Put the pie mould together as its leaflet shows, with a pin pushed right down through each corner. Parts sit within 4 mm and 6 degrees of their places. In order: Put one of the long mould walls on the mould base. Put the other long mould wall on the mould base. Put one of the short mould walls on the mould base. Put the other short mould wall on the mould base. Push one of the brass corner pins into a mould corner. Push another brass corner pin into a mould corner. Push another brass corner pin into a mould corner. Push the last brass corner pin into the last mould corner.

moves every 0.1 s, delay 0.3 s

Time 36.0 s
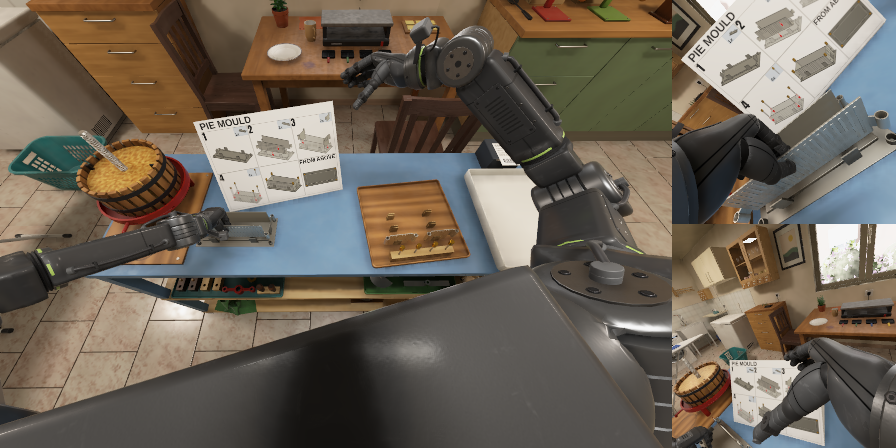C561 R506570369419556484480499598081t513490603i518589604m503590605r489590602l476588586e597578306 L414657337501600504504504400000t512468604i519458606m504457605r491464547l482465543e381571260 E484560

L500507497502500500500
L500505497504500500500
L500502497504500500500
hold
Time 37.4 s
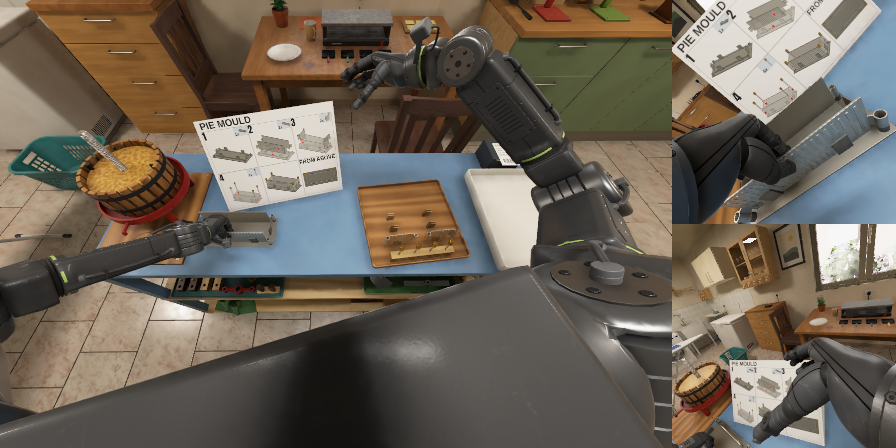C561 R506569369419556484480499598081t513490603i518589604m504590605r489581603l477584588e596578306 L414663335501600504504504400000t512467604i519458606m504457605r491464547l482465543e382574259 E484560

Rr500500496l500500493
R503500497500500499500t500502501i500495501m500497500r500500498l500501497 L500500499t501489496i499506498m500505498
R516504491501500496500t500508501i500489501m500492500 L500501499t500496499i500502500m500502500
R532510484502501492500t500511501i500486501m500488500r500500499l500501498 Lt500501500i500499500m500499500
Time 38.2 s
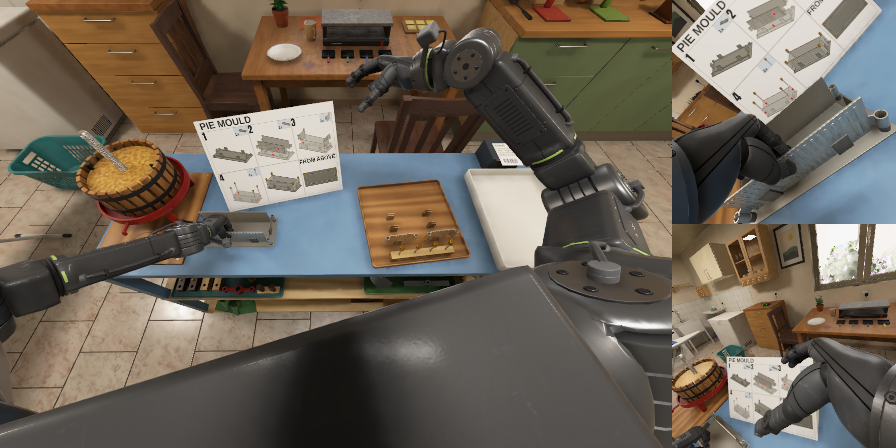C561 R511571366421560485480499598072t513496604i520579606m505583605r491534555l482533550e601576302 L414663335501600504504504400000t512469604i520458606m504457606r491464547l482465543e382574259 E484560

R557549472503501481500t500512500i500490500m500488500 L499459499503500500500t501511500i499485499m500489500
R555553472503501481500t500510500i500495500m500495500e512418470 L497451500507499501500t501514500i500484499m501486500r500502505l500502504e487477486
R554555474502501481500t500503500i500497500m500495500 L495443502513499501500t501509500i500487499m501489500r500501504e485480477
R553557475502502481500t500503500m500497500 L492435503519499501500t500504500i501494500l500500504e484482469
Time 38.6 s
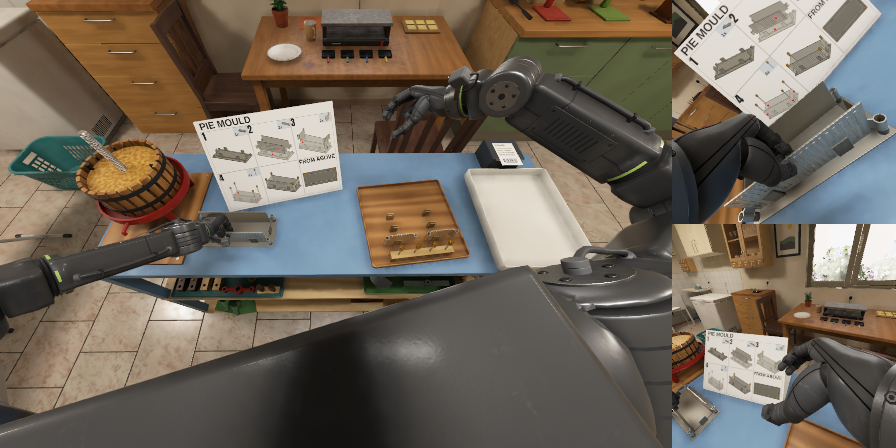C561 R531584358434574489482499598044t513510605i520565606m505568605r491534555l482533550e616560286 L414659334501600504504504400006t512471604i519453607m504453605r491464547l482465543e380572259 E484560

R552559475502502480500t500505499i500495499m500496499l500500499 L490427505523499501500r500500502l501500503
R550560475503502480500t500502500i500499500m500499500l501500500 L488422506524498502500l501500503
R547561476503501480500 L487419507525498502500r500500502l501501502
R544563478503502479500 L486419508525498502500r500500502l500500501
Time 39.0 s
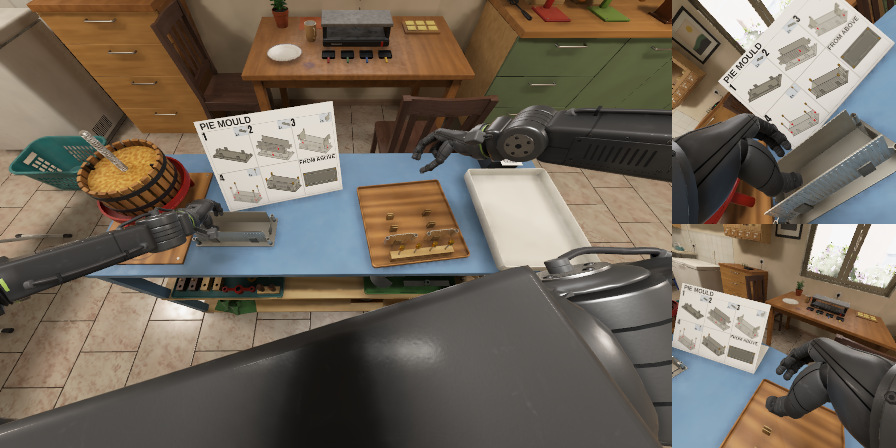C561 R551604350452588493484499599029t513518605i520559606m505560605r491534555l482533550e619536277 L413640336499599517505517402032t513483605i519438605m505439605r492466551l481467547e375565251 E484560

R539564480502502478500 L484419510525499502500l500500501e494484476
R534562483503502478500 L483421511525499502500r500500502
R524555488503502481500 L482427512525498502500
R515547492502501486500 L482435512525498502500
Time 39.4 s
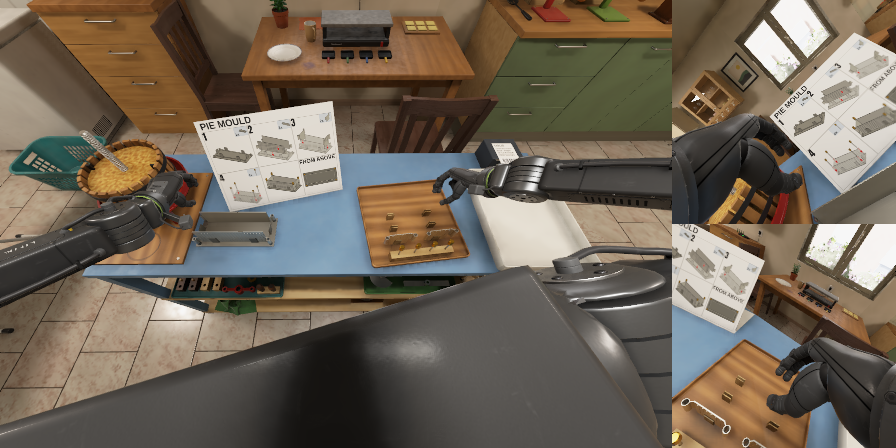C561 R569627342474597497486500599026t513520605i520558605m505559605r491534555l482533550e621539274 L408612339496589545507545411032t513483605i520438606m505439605r492466554l482467549e371560239 E484560

R507534496502501492500 L484451510521499502500
R502522498501501496500 L488468508516499502500
R500510499 L493484504
L497493501
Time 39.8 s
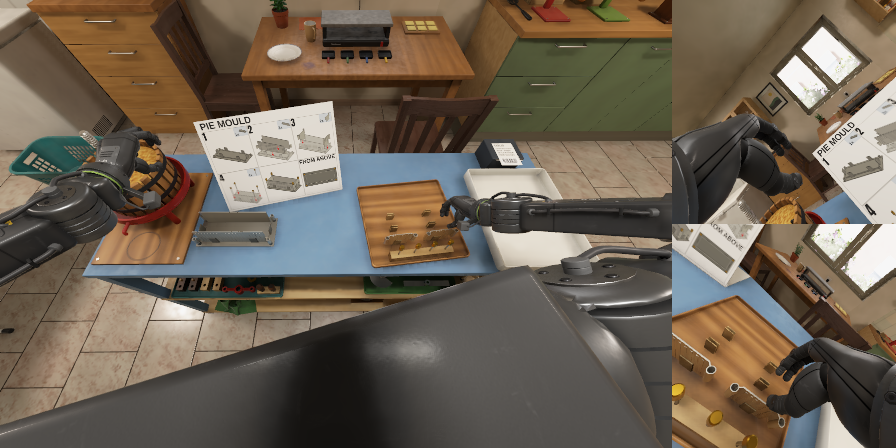C561 R580647337496600499487500599026t513520605i520558606m505559605r491534555l483533550e621549276 L402586344493572569507569428032t513483605i520438606m505439605r492466555l482467550e370556233 E484560

hold
L500499499501500500500
hold
hold
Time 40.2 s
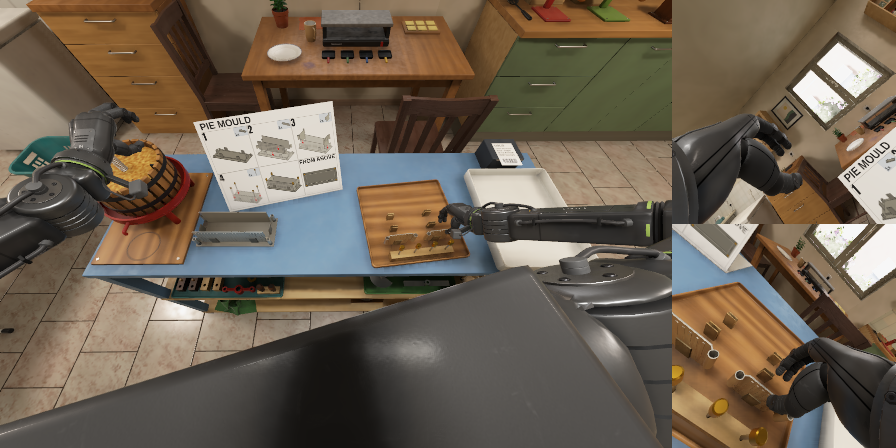C561 R581653336500600500488500599026t513520605i520558606m505559605r491534555l483533550e620553278 L399577347491562578506578438032t513483605i520438606m505439605r492466555l482467550e370556232 E484560

hold
hold
hold
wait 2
R500505499t500505500i500494500m500495500
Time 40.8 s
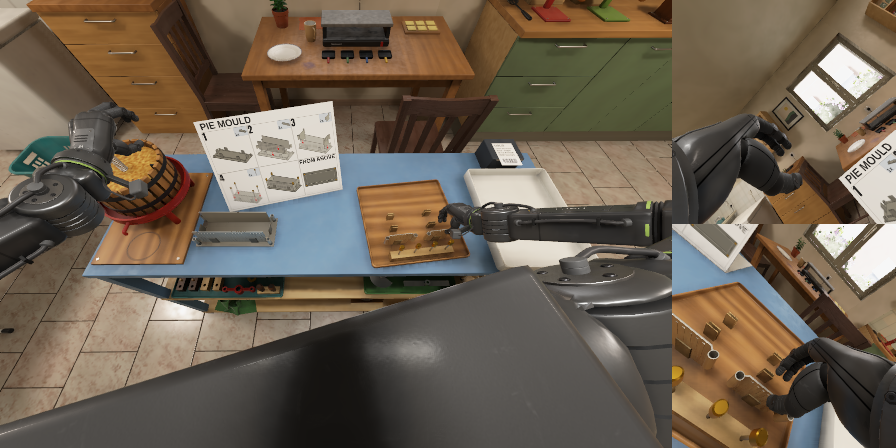C561 R580653336500600500488500599026t513520605i520558606m505559605r491534555l483533550e620554278 L399577347491561578506579439032t513483605i520438606m505439605r492466555l482467550e370556232 E484560

R501511499500499500500
R501518498t500505500i500494500m500495500
R501522499t500505500i500494500m500495500
R500521499t500505500i500494500m500495500
R500517499t500505500i500494500m500495500
R500511498t500505500i500494500m500494500
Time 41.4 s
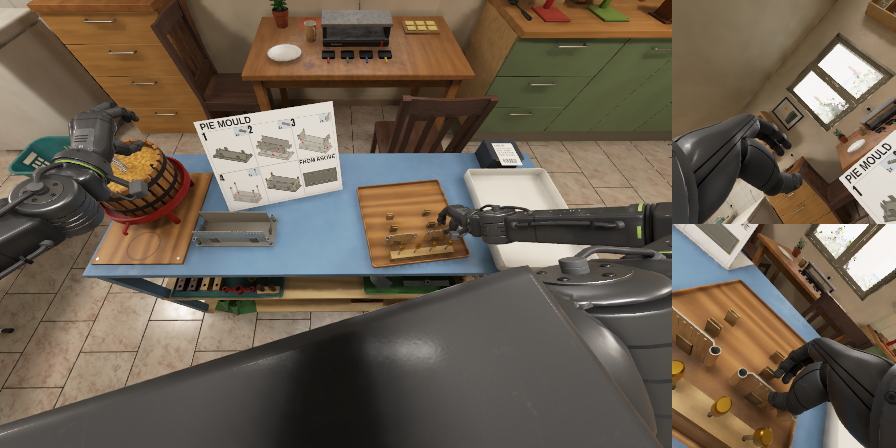C561 R581656337500600500488500599017t513524605i520553606m505554605r491534555l483533550e620556279 L399577347491561578506579439032t513483605i520438606m505439605r492466555l482467550e370556232 E484560

Rt500505500i500494500m500495500
Rt500505500m500494500
Rt500504500m500495500
Rt500506497i499495498m500498498l500500499
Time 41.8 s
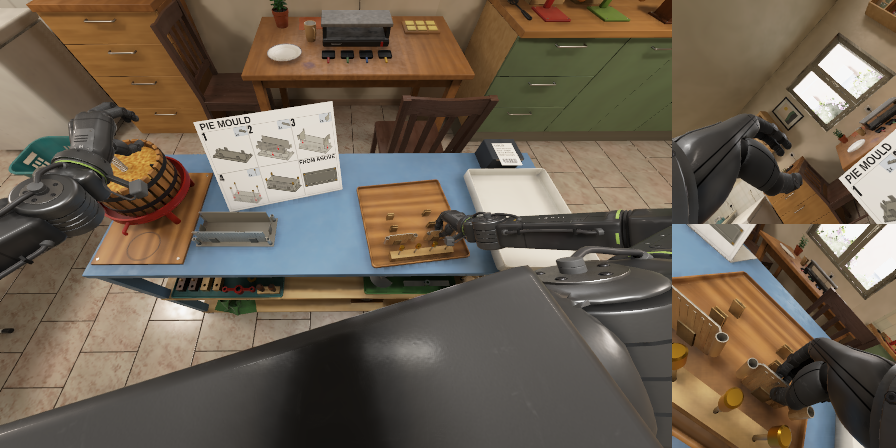C561 R581663336500600500487500599005t513530605i520546606m505549606r491534555l483533550e619561281 L399577347491561578506579439032t513483605i520438606m505439605r492466555l482467550e370556232 E484560

Rt501512495i498493497m499497497r500500498l500500498
Rt502517493i498492497m499495496
R500499499r500500497l501500498
Rm500496498l501500498
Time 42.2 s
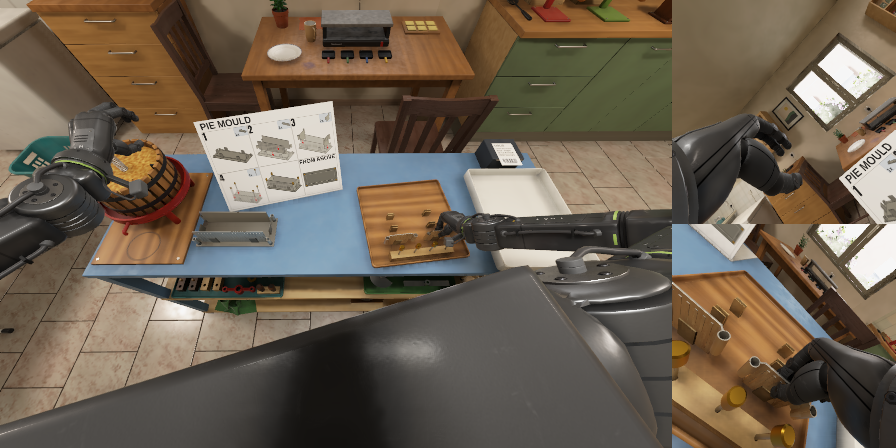C561 R581663336500600500487500599000t513532605i520543606m505544606r491534555l482533550e619561281 L399577347491561578506579439032t513483605i520438606m505439605r492466555l482467550e370557232 E484560

R500497499r500500498
R500487499r500500498l500500498
R500475499
R500463499t501515494r500500498l500500498
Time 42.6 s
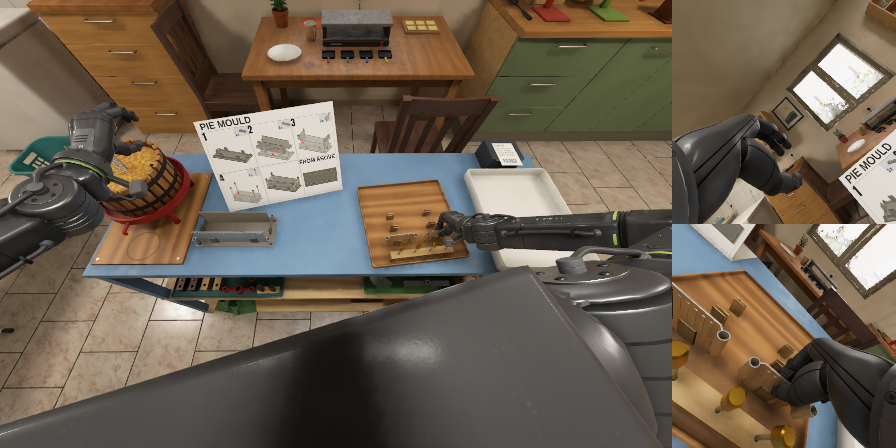C561 R581663336500600500488500599000t513532605i520542605m505543604r492533552l483533547e618561281 L399577347491561578506579439032t513483605i520438606m505439605r492466555l482467550e370556232 E484560

R498455499500499500500 L499499498
R490451499500495500500m500497498r500500498l500500498
R480453499500489500500
R462462501500483500500
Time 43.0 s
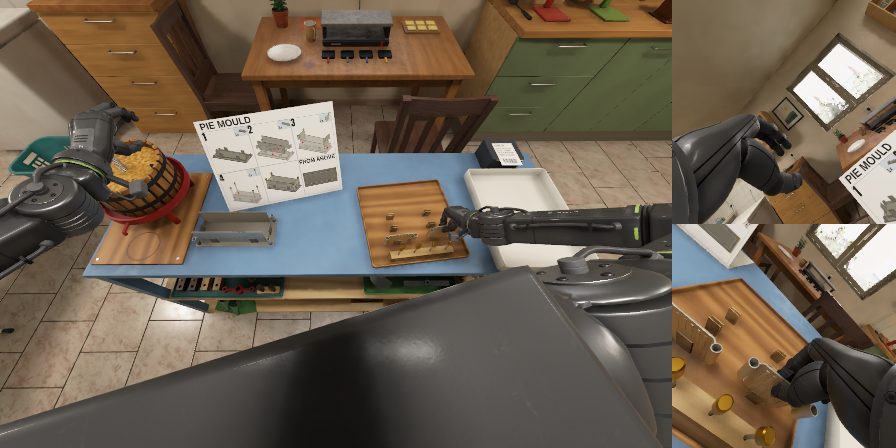C561 R581656336500600500488500599000t513532605i520542605m505543604r492533551l482533546e620556279 L399577347491561578506579439032t513483605i520438606m505439605r492466555l482467550e369556232 E484560

R446472502500478500500
R432482503500476501500t503515494m499494498r500501499l500501499
R425488503500476501500
R421492503500477501500
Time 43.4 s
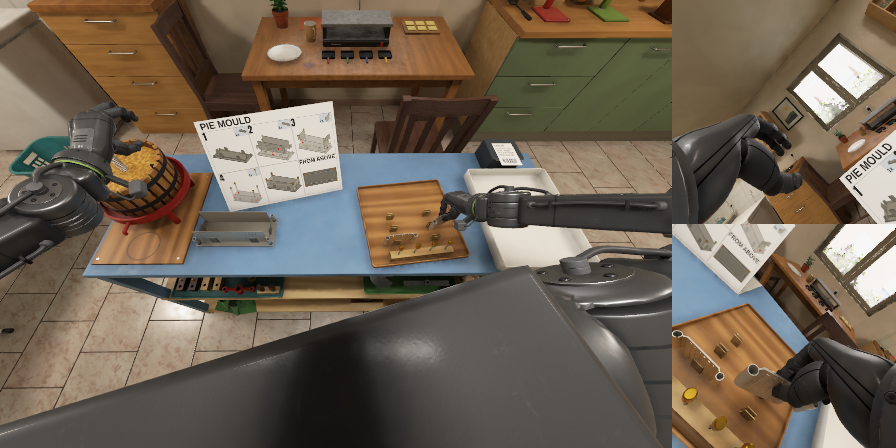C561 R572639337501600500474500596000t512533604i520541605m506545605r492533549l482533544e621546276 L399577347491561578506579439032t513483605i520438606m505439605r492466555l482467550e370556232 E484560

R419493503500478500500
R419494502500479500500e469554538
R419496502500480500500t504516494m500494497r500501499l500501500e461550541
R419497502500480501500
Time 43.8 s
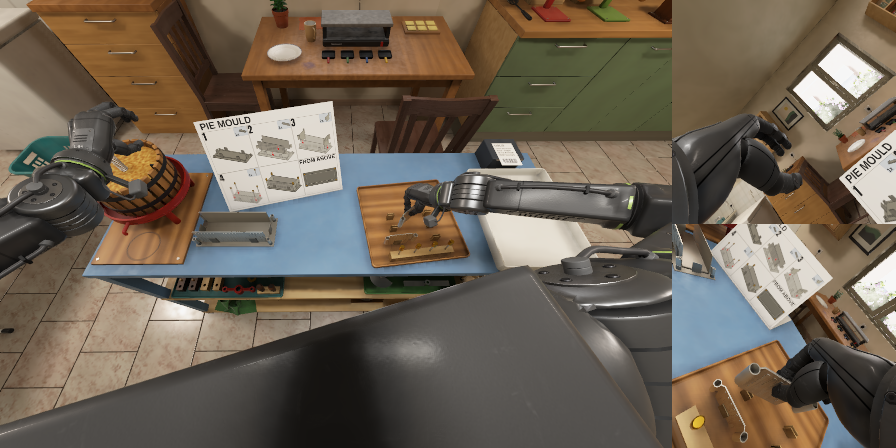C561 R549635338500600500450500587000t512533604i520541605m505545605r492534548l482534543e618558282 L399577347491561578506579439032t513483605i520438606m505439605r492466555l482467550e370556232 E484560

R419498503500481501500
R419498503500481501500
R420499503501481500500r499501500
R420499503501480500500
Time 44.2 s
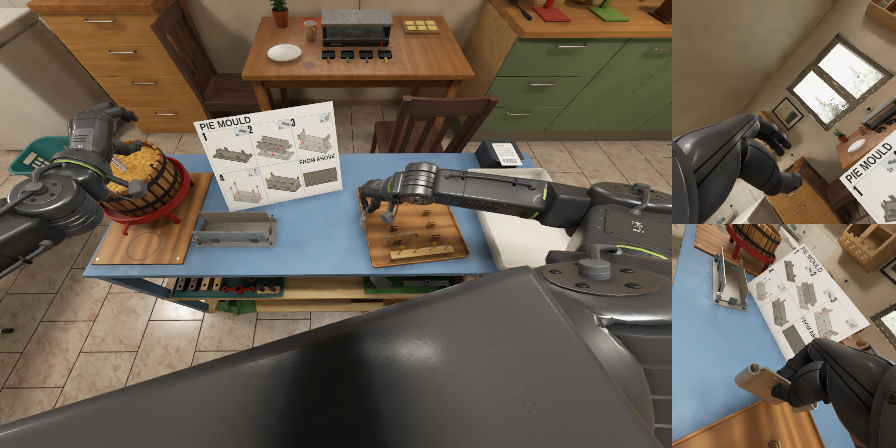C561 R517634340500600499428501569000t512533604i520541605m506544605r492535547l482535543e606577296 L399577347491561578506579439032t513483605i520438606m505439605r492466555l482467550e370556232 E484560

R420501502501480501500
R420502502500480501500e428507529
R421503503500479501500
R422505503501477501500
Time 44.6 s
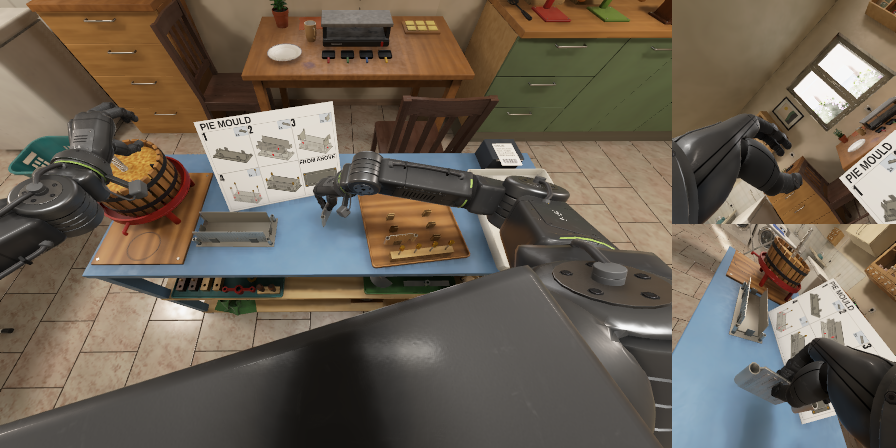C561 R492634341501600499415501553000t513533604i520541605m506544605r491536547l481535543e584588310 L399577347491561578506579439032t513483605i520438606m505439605r492466555l482467550e370556232 E484560

R425508503501476501500
R436513502501477501500
R450516502501480501500
R469515502501486502500
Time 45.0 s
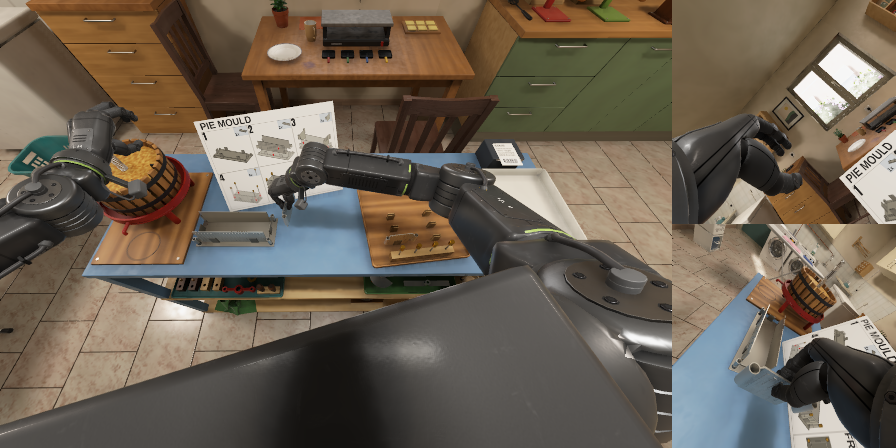C561 R463635342501600499404501528000t513533604i520541605m506544605r491536547l481535543e558590319 L399577347491561578506579439032t513483605i520438606m505439605r492466555l482467550e370556232 E484560

R485513501501492501500
R496509501
hold
R502501500500500501500
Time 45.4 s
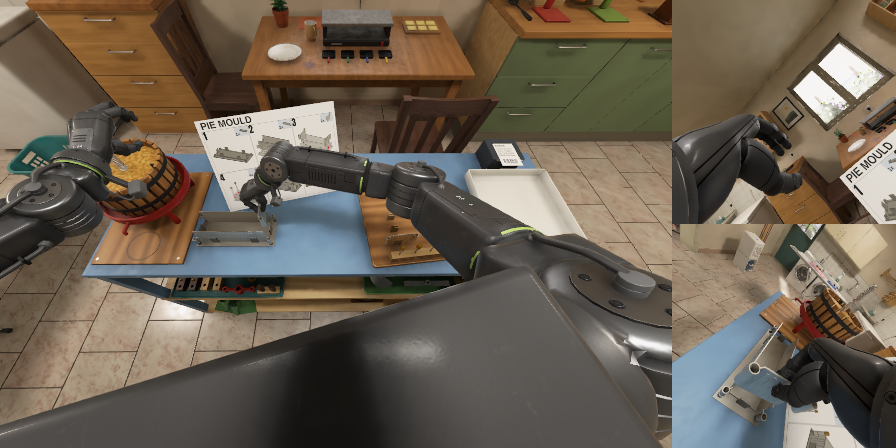C561 R443641343501600500400501501000t513533604i520541605m506544605r491536547l481535543e536589319 L399577347491561578506579439032t513483605i520438606m505439605r492466555l482467550e371556232 E484560

hold
hold
hold
hold
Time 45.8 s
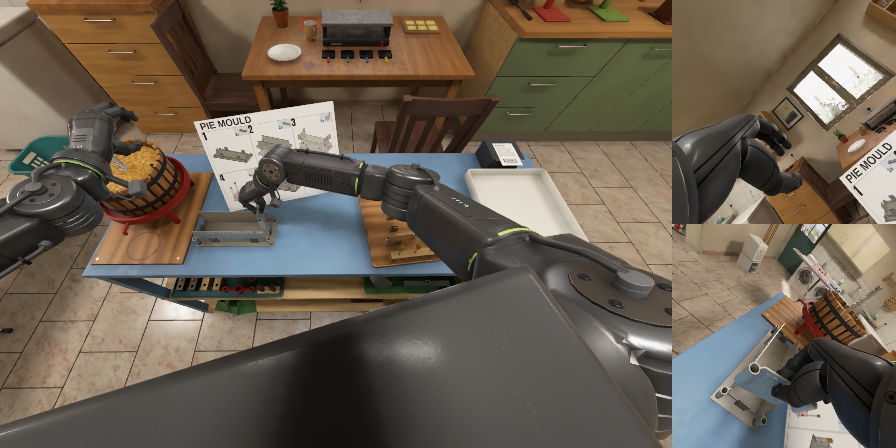C561 R442643343500600500400500500000t513533604i520541605m506544605r491536547l481535543e533589318 L399577347491561578506579439032t513483605i520438606m505439605r492466555l482467550e370556232 E484560

Rt505516494i498495498
hold
R502499499
hold
hold
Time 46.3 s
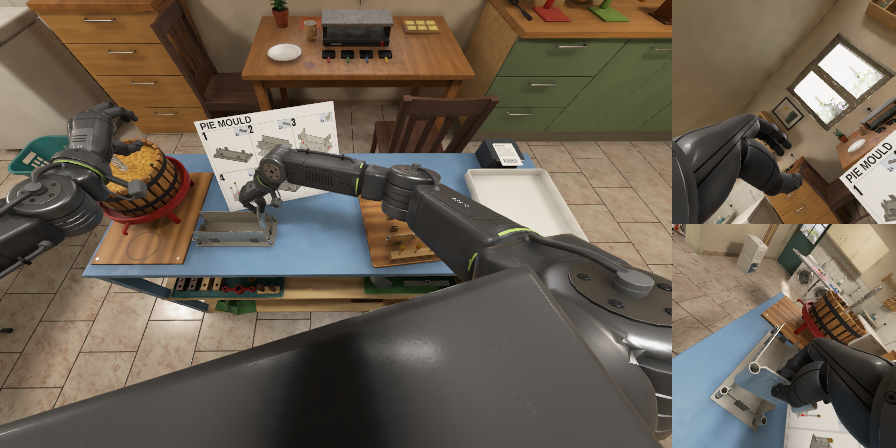C561 R442643343500600500400500500000t513533604i520542605m506544605r491536547l481535543e534590318 L399577347491561578506579439032t513483605i520438606m505439605r492466555l482467550e370556232 E484560

R506504499501505504500
R510510499502510507500
R510517499502510508500
R508520499501506506500
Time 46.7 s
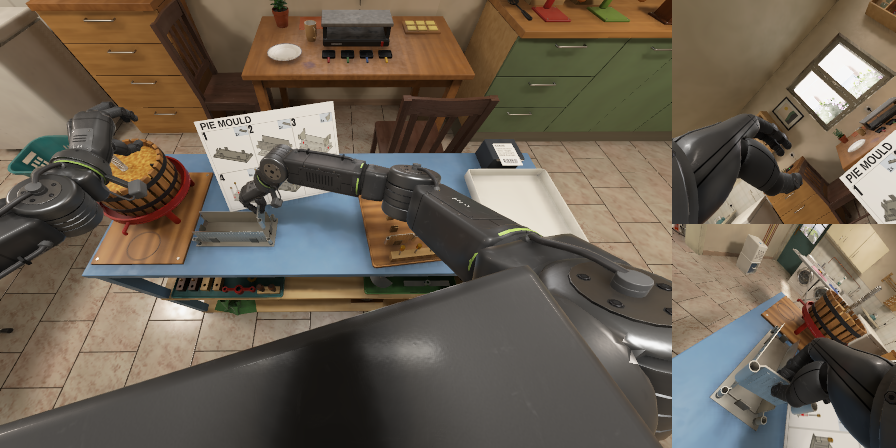C561 R442643343500600500400500500000t513533604i520542605m506544605r491536547l481535543e534590318 L399577347492561578506579439032t513483605i520438606m505439605r492466555l482467550e370556232 E484560

R504520499501502504500
R502516499
R501510499
hold
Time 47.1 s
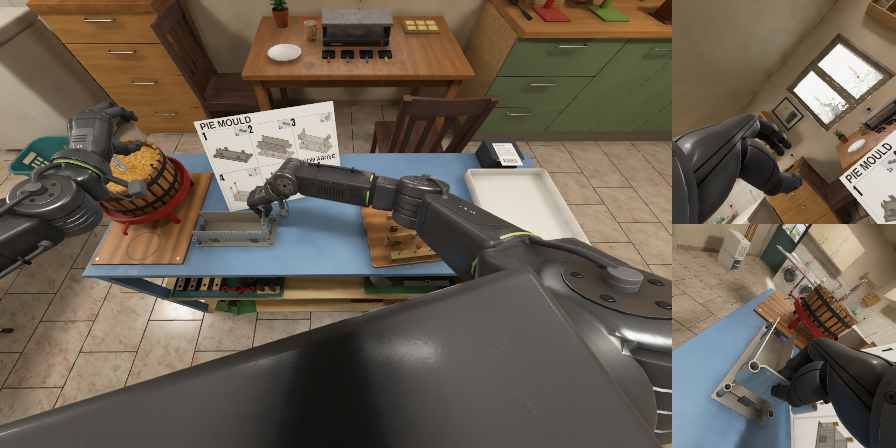C561 R444649343492600502401492510000t513533605i520542605m506544605r491536547l481535543e539594316 L399577347491561578506579439032t513483605i520438606m505439605r492466555l482467550e370556232 E484560

hold
hold
hold
R501500499
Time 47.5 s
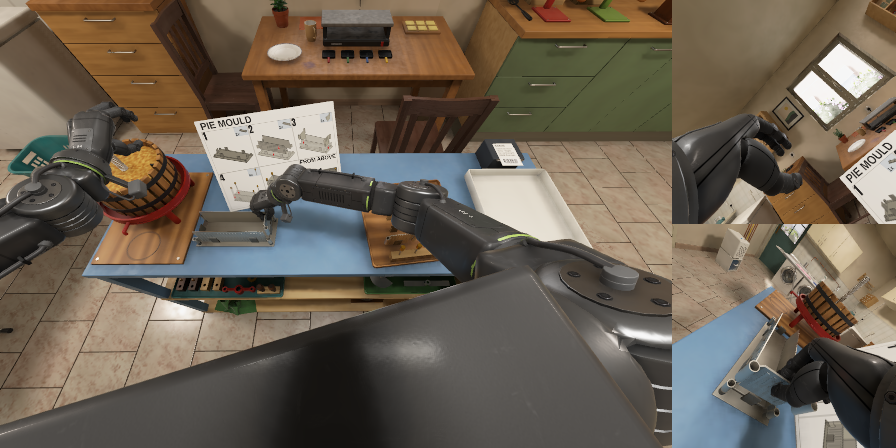C561 R445653343491600503401491510000t513533605i520542605m506544605r491536547l481535543e540596314 L399577347492561578506579439032t513483605i520438606m505439605r492466555l482467550e370556232 E484560

R499501499500500502500
R498502499500500504500
R498502500t503517493i499495498m499494497
R499502501
R499501501500501501500
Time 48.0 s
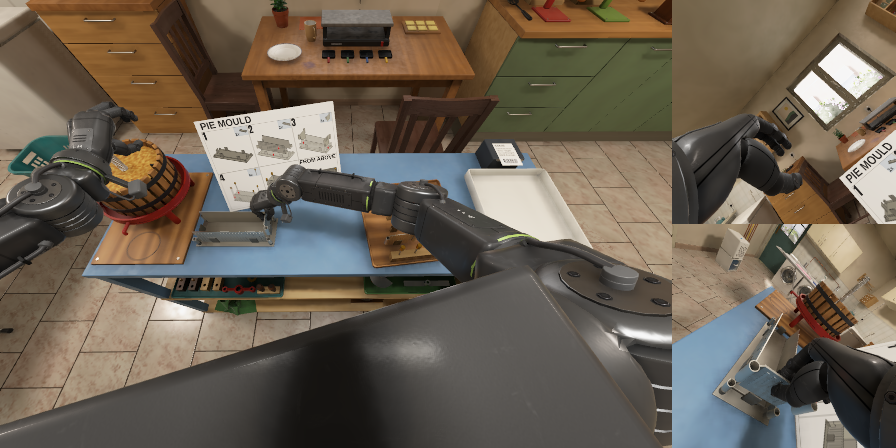C561 R444653343490599503401490510000t513533605i520542605m506544605r491536547l481535543e539597314 L399577347492561578506579439032t513483605i520438606m505439605r492466555l482467550e370556232 E484560

R500501501500503501500
R500502501500504501500
R501503500
R501504499500501500500
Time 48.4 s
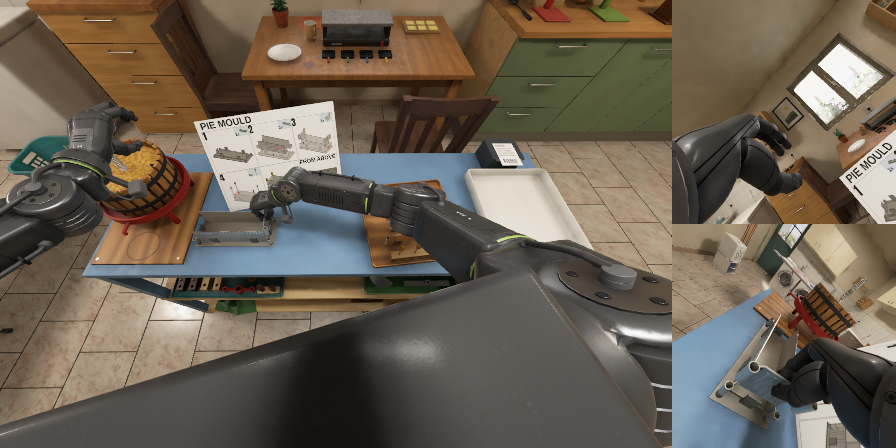C561 R443654344487599503401487510000t513533604i520542605m506544605r491536547l481535543e539597313 L399577347491561578506579439032t513483605i520438606m505439605r492466555l482467550e370556232 E484560

R501505498500500498500
R501506498500500497500
R500506498500500495500
R499506499501500494500
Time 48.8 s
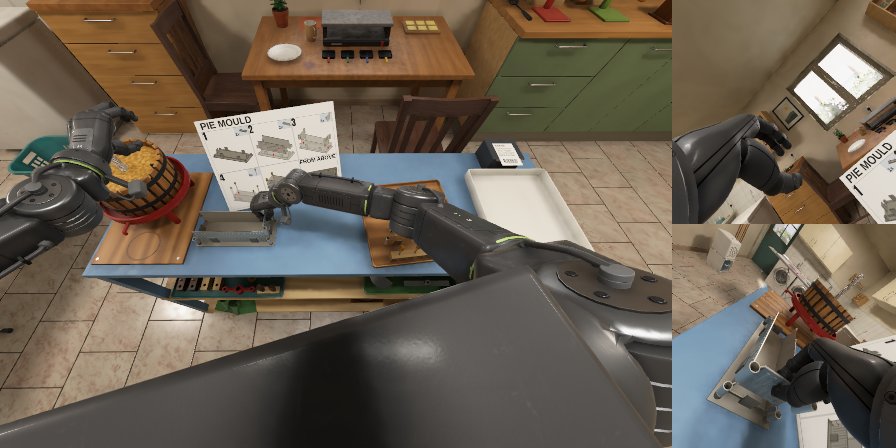C561 R443655344487599503402486514000t513533604i520542605m506544605r491536547l481535543e538598313 L399577347491561578506579439032t513483605i520438606m505439605r492466555l482467550e370556232 E484560

R498505499501500492500
R499505499500500492500
R499505499500500493500
R500506499500500494500
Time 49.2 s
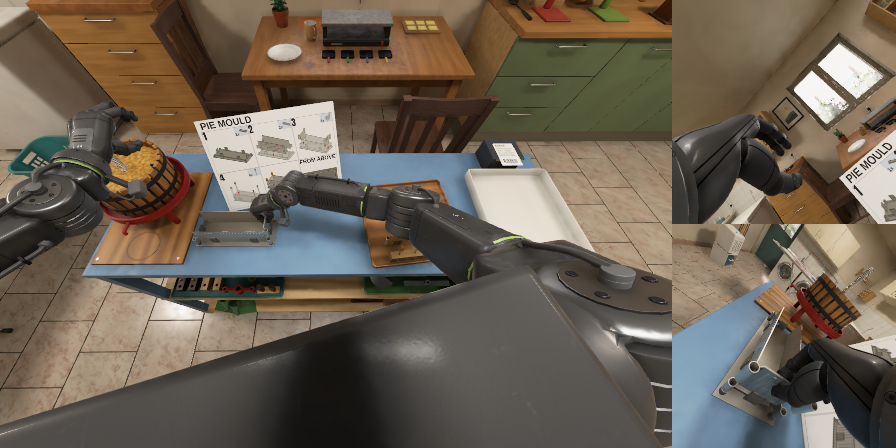C561 R443658344491600503401491513000t513533604i520542605m506544605r491536547l481535543e536598313 L399577347491561578506579439032t513483605i520438606m505439605r492466555l482467550e370556232 E484560

R501505499
R501505499
R502506499500500501500
R503506499500500502500
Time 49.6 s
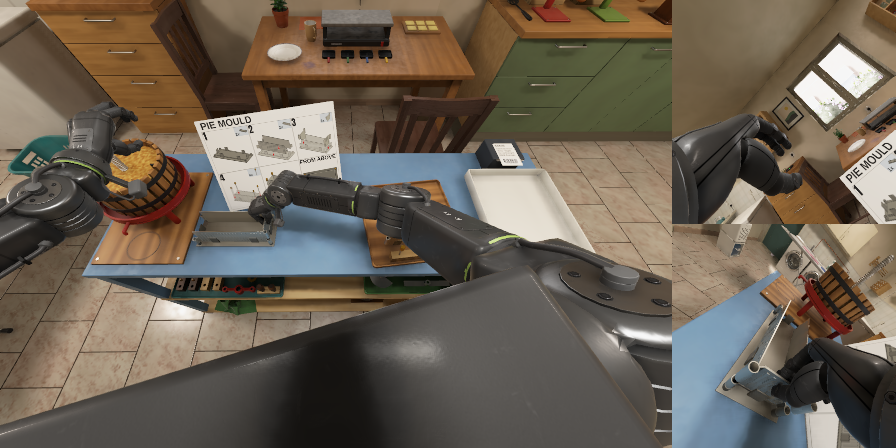C561 R442660344501600503401501513000t513533604i520542605m506544605r491536547l481535543e531597312 L399577347491561578506579439032t513483605i520438606m505439605r492466555l482467550e370556232 E484560

R503504499500500504500
R503503499500500504500
hold
hold
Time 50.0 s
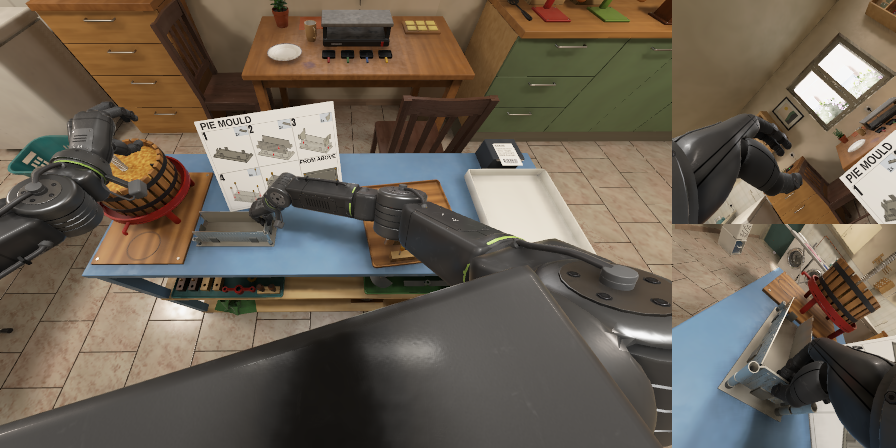C561 R442663344501600503401501513000t513533604i520542605m506544605r491536547l481535543e530597312 L399577347491561578506579439032t513483605i520438606m505439605r492466555l482467550e370556232 E484560

hold
Rt504516494i499496499
R502500499t502508497i499498499m499497498
R502501499t500499500i499500500m500499500
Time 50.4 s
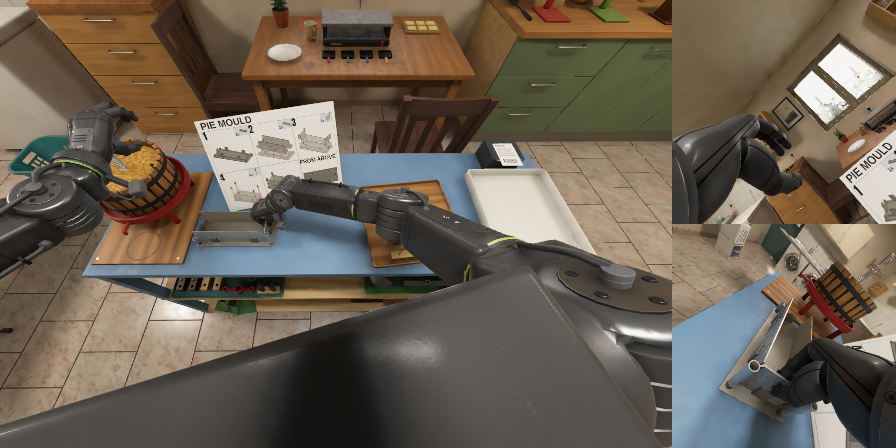C561 R443664344498600503401497513000t513533604i520542605m506544605r491536547l481535543e531598311 L399577347492561578506579439032t513483605i520438606m505439605r492466555l482467550e370556232 E484560

Ri499500500m500501500
R502498499t500498500i500501500m500501500
R503486499500499500500t500498500i500501500m500502499
R506472499500496500500t500496500i500503500m500503499e512489512
R515463498500489500500t500491500i500512500m500509499r500499503l500500502e521484517
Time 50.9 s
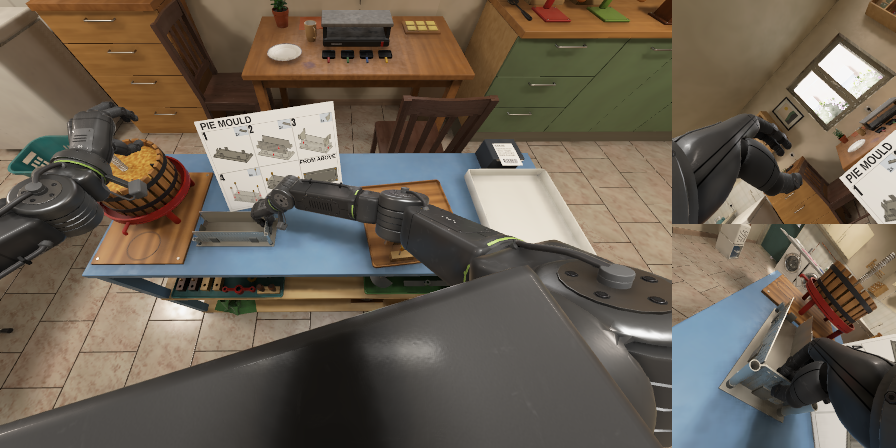C561 R443664344498600503401497513000t513532604i520544606m506546606r491536547l481535543e531598311 L399577347492561578506579439032t513483605i520438606m505439605r492466555l482467550e370556232 E484560

R528463496500481499500t500488500i500518499m500513500l501498504
R547469495499472499500t500492500i499516497r501497504l500499503
R562475493499465499500i499506499m500505501r500499505l501498504
R574481491498462500500i500499500m499500500l500499503
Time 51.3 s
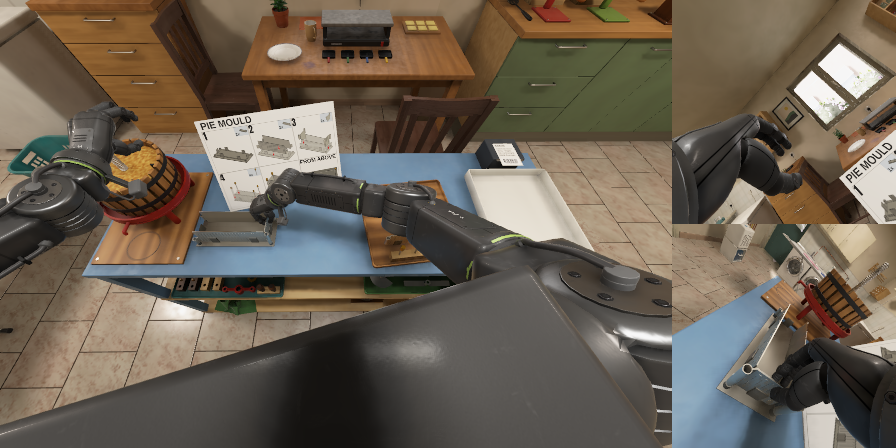C561 R444657344498600503400498508009t513528604i520549607m506550605r491536548l481535543e536596314 L399577347492561578506579439032t513483605i520438606m505439605r492466555l482467550e371556232 E484560

R580485490498462500500i500496501l501499502
R583488489498464500500m500499500r500500502l500500501
R584490489498465499500l500500501e549486497
R585492490499466499500i500499500l500500501e547475500
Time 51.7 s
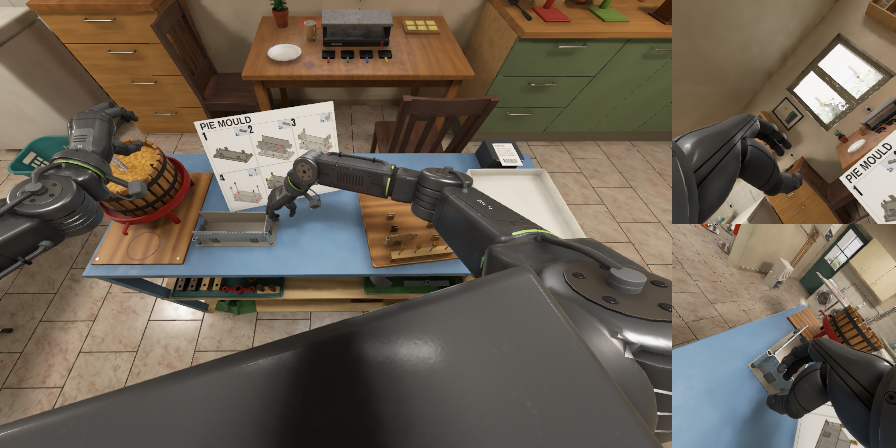C561 R463647342498600503404499471028t513520604i520562605m506560605r491533553l482533548e552591318 L399577347492561578506579439032t513483605i520438606m505439605r492466555l482467550e370556232 E484560

R585494490499466498500e544464503
R585496490499466498500e540458503
R585497490498465498500e535458501
R584498490498464499500e529459500
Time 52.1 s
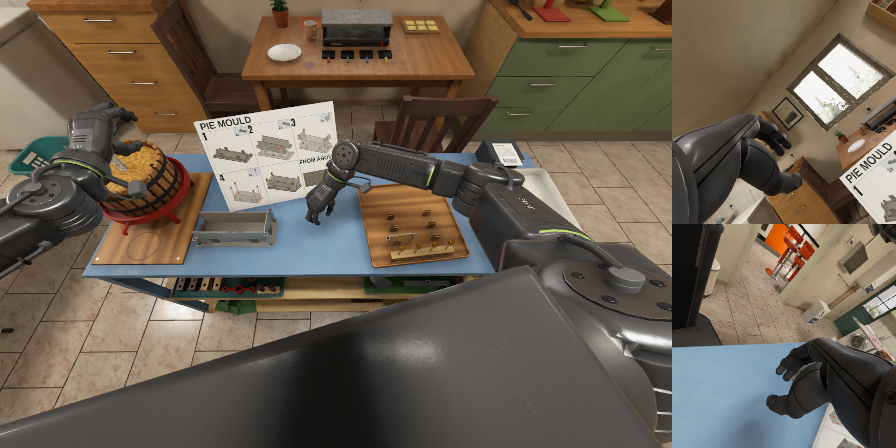C561 R488644339498600502422499438027t513520604i520559605m505559605r491533555l482533549e571586317 L399577347492561578506579439032t513483605i520438606m505439605r492466555l482467550e370556231 E484560

R583501490498463499500e524460499
R575505490499463499500e516465500
R566510492499464498500e508473501
R548516494499470498500e499482504
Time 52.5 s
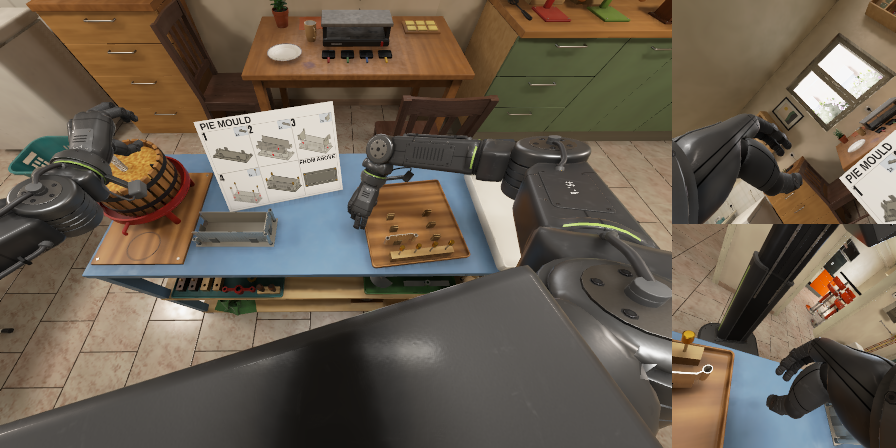C561 R522643335499600501459501409026t513520604i520559605m506559605r491533555l482533550e585572317 L399577347492561578506579439032t513483605i520438606m505439605r492466555l482467550e370556232 E484560

R532521496500477498500e491493507
R516520497500487499500e489501507
R507516499
R502510499
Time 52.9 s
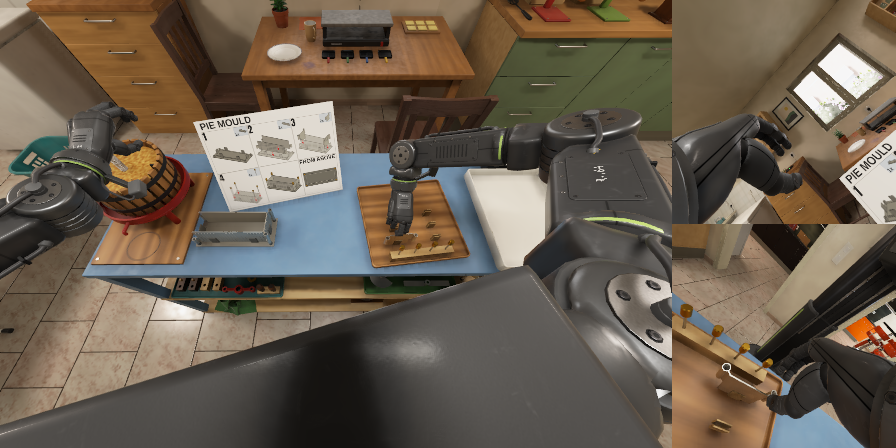C561 R545646332499600500500500400026t513520604i520559605m506559605r491533555l482533550e589561317 L399577347491561578506579439032t513483605i520438606m505439605r492466555l482467550e370556232 E484560

R501504499
hold
hold
hold
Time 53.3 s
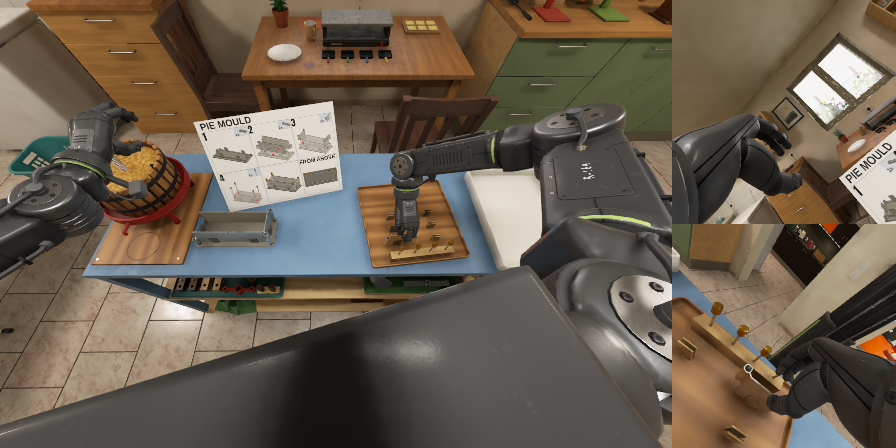C561 R549653331500600500511500401026t513520604i520559605m506559605r491533555l482533550e587562319 L399577347491561578506579439032t513483605i520438606m505439605r492466555l482467550e370556232 E484560

hold
hold
R499500499
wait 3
R499505499500499500500t500502500i500497500m500497500
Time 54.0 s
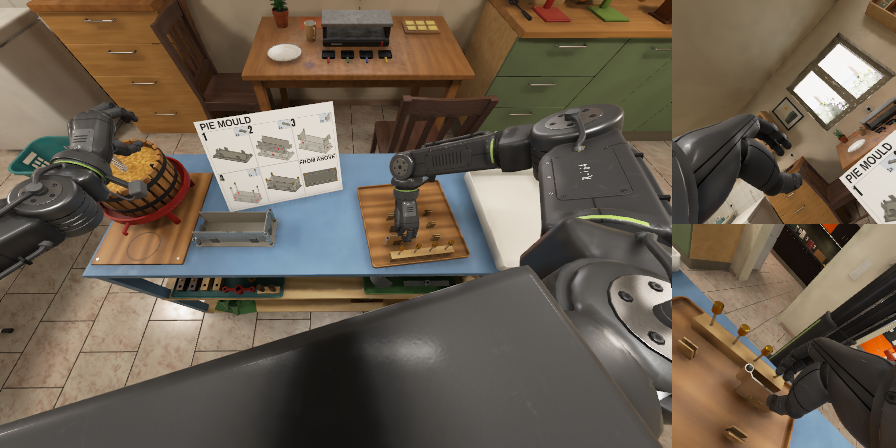C561 R549653332500600500511500401026t513520604i520559605m506559605r491533555l482533550e587562319 L399577347491561578506579439032t513483605i520438606m505439605r492466555l482467550e370556232 E484560

R498511498t500505500i500495500m500495500
R498518498i500495500m500495500
R499522499t500504500i500494500m500495500
R500521499t500504500i500494500m500495500
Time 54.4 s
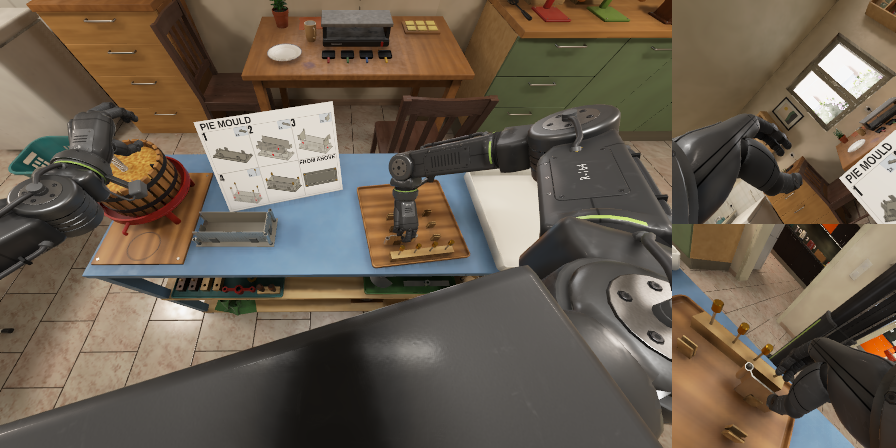C561 R549653332500600500512500401026t513520604i520558605m506559605r491533555l482533550e586563319 L399577347491561578506579439032t513483605i520438606m505439605r492466555l482467550e370556232 E484560

R501517499t500504500i500494500m500495500
R501510499t500504500i500494500m500495500
Rt500504500i500494500m500495500
Rt500504500i500494500m500495500
